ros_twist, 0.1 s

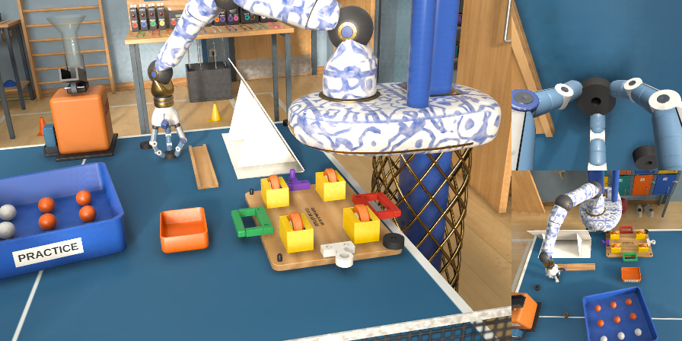R 551 -274 20, 0 0 -100, 86 -52 0, 33, tips 0 -26 146, 21 11 146, -20 13 146. Base. Camera 499 1306 566, -13 -92 -37, -99 16 -5

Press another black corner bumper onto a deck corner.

twist: {linear: {x: -0.009, y: 0.060, z: 0.104}, angular: {x: 0.00, y: 0.00, z: 0.00}}
gripper: {position: 0.018}
thumb: {thumb_x: 0.000, thumb_y: -0.015, thumb_z: 0.013}
index: {index_x: 0.014, index_y: 0.012, index_z: 0.018}
middle: {middle_x: -0.012, middle_y: 0.006, middle_z: 0.018}
cmd_vel: {linear: {x: 0.000, y: 0.000}, angular: {z: 0.00}}
